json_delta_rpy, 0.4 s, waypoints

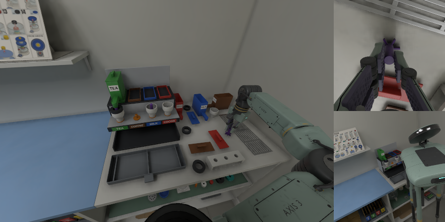R 777 -245 51, 0 0 -100, -75 -66 0, 13. Base. Head 13 38. Camera 240 20 546, 77 18 -62, 23 -97 0

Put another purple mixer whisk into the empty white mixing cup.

{"arm": {"position": {"x": -0.5, "y": 1.9, "z": 15.0}, "rotation": {"roll": 0.0, "pitch": 0.0, "yaw": 1.0}, "grip": 0.06}, "base": {"forward": 0.1, "left": -0.1, "turn_left": 0.0}, "head": {"pan": 0.1, "tilt": 0.0}}
